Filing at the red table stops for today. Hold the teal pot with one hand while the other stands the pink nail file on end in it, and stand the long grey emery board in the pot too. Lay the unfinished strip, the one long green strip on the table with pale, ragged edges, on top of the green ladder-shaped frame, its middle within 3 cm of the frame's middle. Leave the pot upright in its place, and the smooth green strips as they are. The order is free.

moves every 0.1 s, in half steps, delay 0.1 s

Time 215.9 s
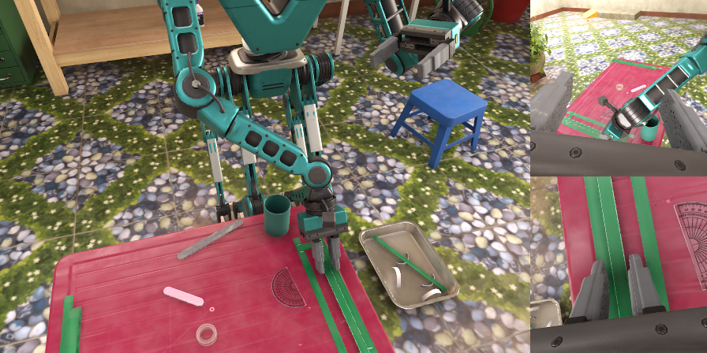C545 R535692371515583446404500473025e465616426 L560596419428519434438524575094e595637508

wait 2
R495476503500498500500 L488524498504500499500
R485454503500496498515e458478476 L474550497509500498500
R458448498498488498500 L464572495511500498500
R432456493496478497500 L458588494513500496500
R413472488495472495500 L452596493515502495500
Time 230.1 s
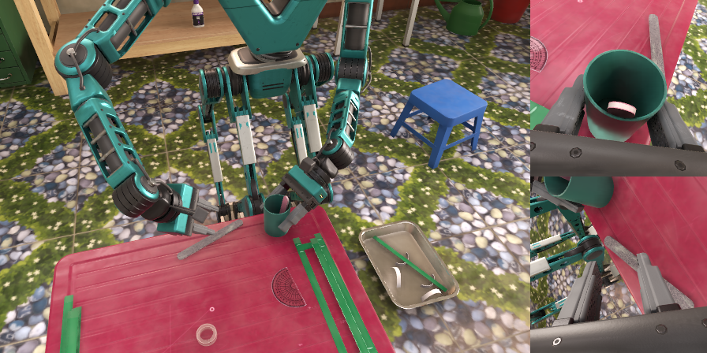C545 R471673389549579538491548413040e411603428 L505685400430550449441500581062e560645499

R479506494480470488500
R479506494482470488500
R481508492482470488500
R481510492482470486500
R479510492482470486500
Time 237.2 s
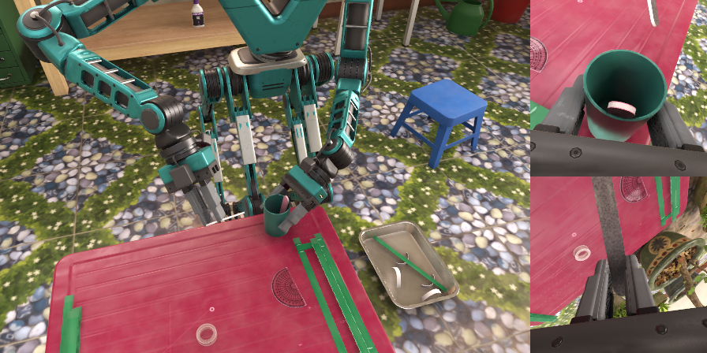C545 R478650372543576451589455509018e395590437 L505685400430550449441500581062e560645499

R534464527472478497500
R533468531472478499500
R532468533470478498500
R531470532470478496500
R527472532472478497500
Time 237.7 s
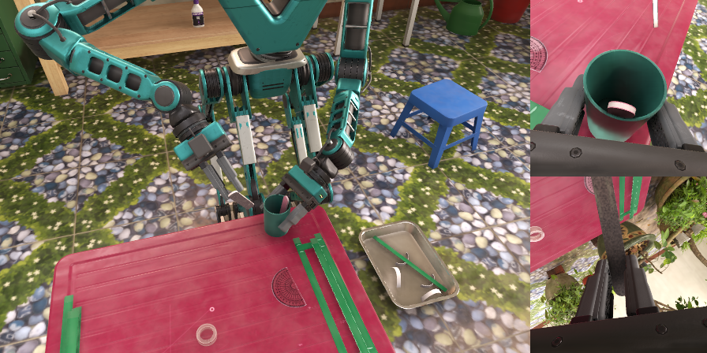C545 R487640380556559442583460539018e392590441 L505685400430550449441500581062e560645499

R526476533474480499500e492522523
R525478531476482497500e493546535
R521482528478482498500e496556542
R519484528478482498500e498554544
R520482534474482497500e501552549
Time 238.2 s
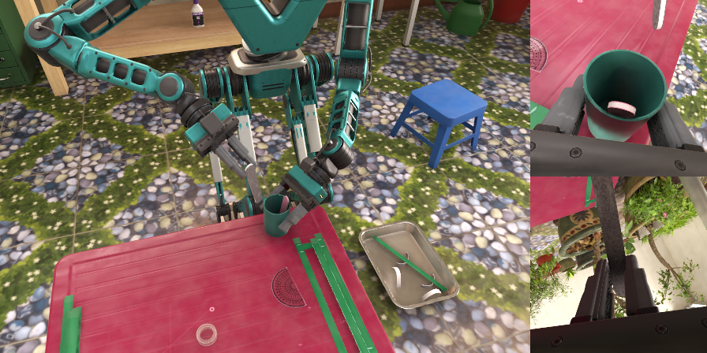C545 R494634389568544442572471562018e390599449 L505685400430550449441500581062e560645499

R519482538472480497500e501546549
R519486540470478498500e501540547
R519492540470478498500e502530541
R517496540472480497500e502522535
R515502538474480497500e501516529
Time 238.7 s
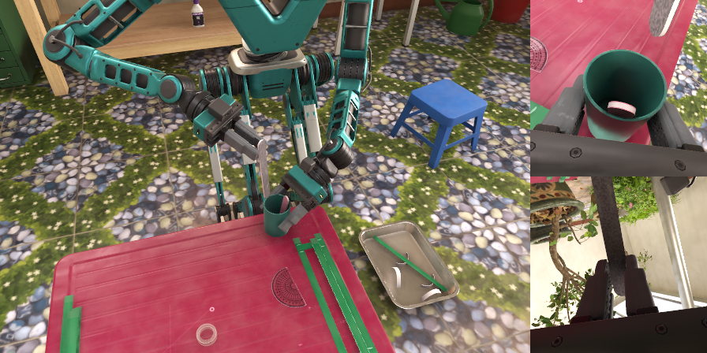C545 R499630399580527447558489581018e390610462 L505685400430550449441500581062e560645499

R511514529480484498500
R507522518486490499500
R504518509494494499500
R501506504498498500500
hold
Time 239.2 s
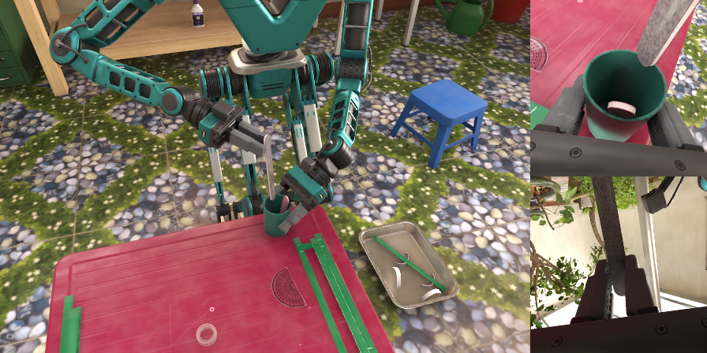C545 R501634405586518452548500587018e390613466 L505685400430550449441500581062e560645499

hold
R500524500
R500548500
R500562500
R500566500
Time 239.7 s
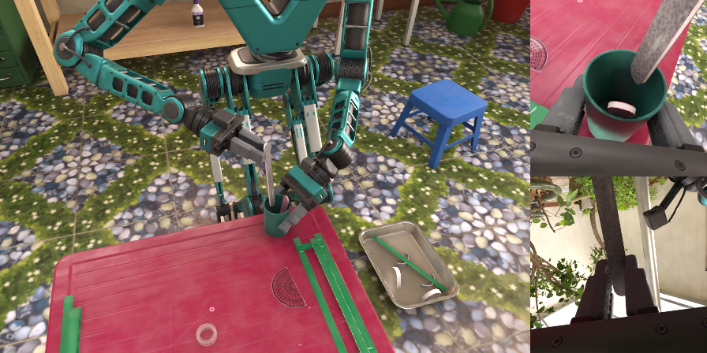C545 R501640405586518452549500587018e391615468 L505685400430550449441500581062e560645499

R500562500
R500552500
R500540500
R500530500
R500516500
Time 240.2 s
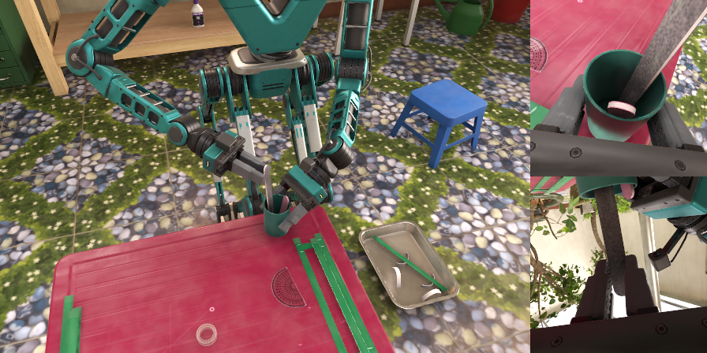C545 R501654405586518452549500587018e396621470 L505685400430550449441500581062e560645499

hold
hold
R500500500500500500521
hold
hold
hold
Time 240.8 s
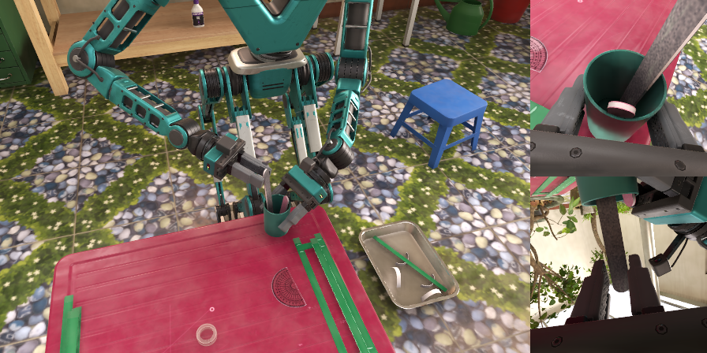C545 R501656405586518452549500587028e396622470 L505685400430550449441500581062e560645499

hold
hold
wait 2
R486480508 L500500500500500500532
R472456519500500500540
R465436532500500500540
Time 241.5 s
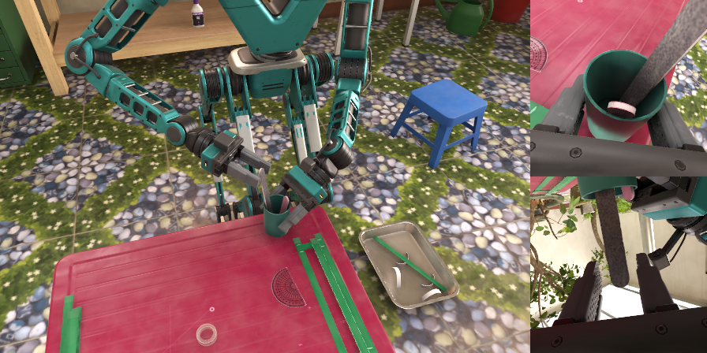C545 R499653406586518452549500587039e395621470 L504685400430550449441500581067e560645499

R464422538500500500540
R467416543500500500540
R473418544500500500540 L502498502
R481432537500500498537 L514488511
R487452526 L530474522
